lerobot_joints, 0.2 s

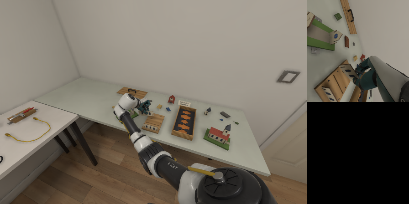R joints 43 7 65 -43 -88 25, 564 -427 117, -33 -42 -84, 72 -69 6, 1, tips 15 36 124, 23 53 125, 6 53 125, -10 41 65, -21 39 58. Torso joints 334. Base. Head -40 34. Camera 83 -60 649, 60 -53 -60, -64 -76 3
{"j1.pos": 42.6, "j2.pos": 6.8, "j3.pos": 64.9, "j4.pos": -42.5, "j5.pos": -88.0, "j6.pos": 24.7, "grip.pos": 2, "thumb_x.pos": 15.3, "thumb_y.pos": 36.4, "thumb_z.pos": 124.0, "index_x.pos": 23.5, "index_y.pos": 53.1, "index_z.pos": 125.1, "middle_x.pos": 6.4, "middle_y.pos": 52.7, "middle_z.pos": 125.3, "ring_x.pos": -9.6, "ring_y.pos": 40.6, "ring_z.pos": 64.7, "little_x.pos": -20.9, "little_y.pos": 39.1, "little_z.pos": 58.4, "t1.pos": 333.8, "forward.pos": 0.0, "left.pos": 0.0, "turn_left.pos": 0.0, "pan.pos": -40.1, "tilt.pos": 34.4}

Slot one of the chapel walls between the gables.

{"j1.pos": 43.8, "j2.pos": 5.4, "j3.pos": 64.4, "j4.pos": -40.7, "j5.pos": -82.2, "j6.pos": 18.3, "grip.pos": 0, "thumb_x.pos": 15.3, "thumb_y.pos": 37.5, "thumb_z.pos": 123.4, "index_x.pos": 23.2, "index_y.pos": 53.0, "index_z.pos": 124.7, "middle_x.pos": 6.4, "middle_y.pos": 52.0, "middle_z.pos": 124.9, "ring_x.pos": -9.7, "ring_y.pos": 40.7, "ring_z.pos": 65.1, "little_x.pos": -21.0, "little_y.pos": 39.2, "little_z.pos": 59.1, "t1.pos": 333.8, "forward.pos": 0.0, "left.pos": 0.0, "turn_left.pos": 0.0, "pan.pos": -40.1, "tilt.pos": 34.4}
